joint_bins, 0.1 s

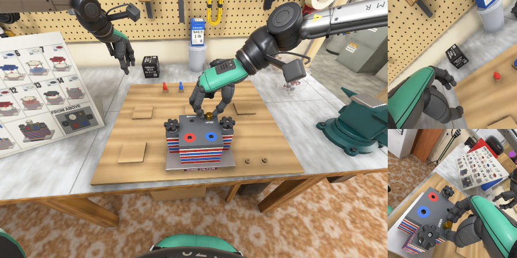R joints 136 38 -130 109 -22 42 116, 406 -17 134, 1 11 -99, -10 99 11, 19, tips 14 31 124, 24 65 125, 7 65 125, -10 41 65, -22 39 58. L joints 127 46 -124 85 86 -56 47, 624 270 148, 0 1 -100, -99 -12 0, 46, tips 15 -17 124, 24 -77 125, 6 -77 125, -10 -40 66, -21 -39 59. Torso joints 291. Base. Head 3 44. Camera 114 5 395, 66 4 -75, 5 -100 0

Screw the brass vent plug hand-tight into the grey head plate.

127 128 129 127 128 130 127 81 128 127 128 128 128 128 128 128 128 128 128 128 128 128 128 128 128 128 128 128 128 128 121 128 128 128 128 128 128 128 128 128 128 128 128 128 128 128 128 128 128 128 128 128
